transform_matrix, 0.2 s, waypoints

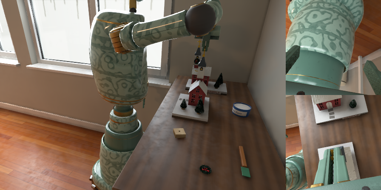R 442 -22 1154, 12 47 -87, 97 -24 0, 4. L 45 292 626, -1 -58 -82, 100 0 -1, 110. Base. Camera 203 -1008 1323, -7 91 -41, 100 9 1
right matrix: 0.213 0.970 0.118 0.442 0.846 -0.244 0.474 -0.022 0.488 -0.001 -0.873 1.154; gripper: 0.004
left matrix: -0.001 1.000 -0.009 0.045 0.818 -0.004 -0.576 0.292 -0.576 -0.008 -0.818 0.626; gripper: 0.110
base: 0.000 0.000 0.000

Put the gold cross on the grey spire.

right matrix: 0.213 0.970 0.118 0.441 0.846 -0.244 0.474 -0.022 0.488 -0.001 -0.873 1.150; gripper: 0.002
